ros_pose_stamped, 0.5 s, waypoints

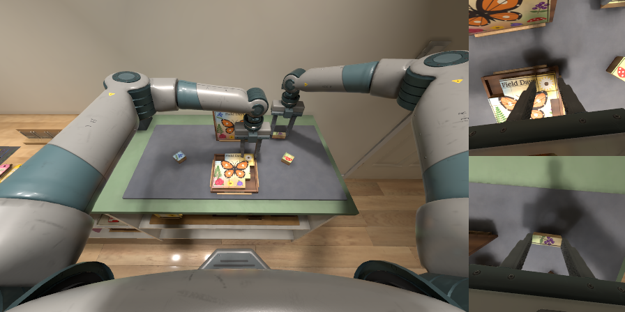R 702 -229 63, 0 0 -100, -9 -100 0, 64. L 561 -68 65, 0 0 -100, -1 -100 0, 48. Base. Head 0 52. Camera 133 -2 608, 61 0 -79, 0 -100 0
right_pose: {position: {x: 0.7023, y: -0.2288, z: 0.0625}, orientation: {x: 0.999, y: -0.044, z: 0.000, w: 0.001}}
right_gripper: {position: 0.0642}
left_pose: {position: {x: 0.5610, y: -0.0684, z: 0.0654}, orientation: {x: -1.000, y: 0.004, z: 0.002, w: 0.001}}
left_gripper: {position: 0.0482}
base: {forward: 0.0000, left: 0.0000, turn_left: 0.000}
head: {pan: -0.003, tilt: 0.908}

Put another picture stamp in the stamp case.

right_pose: {position: {x: 0.6306, y: -0.1811, z: 0.0939}, orientation: {x: 0.975, y: 0.222, z: 0.001, w: 0.004}}
right_gripper: {position: 0.0543}
left_pose: {position: {x: 0.5652, y: 0.0368, z: 0.0860}, orientation: {x: -0.991, y: -0.132, z: 0.001, w: 0.002}}
left_gripper: {position: 0.0562}
base: {forward: 0.0001, left: 0.0000, turn_left: 0.000}
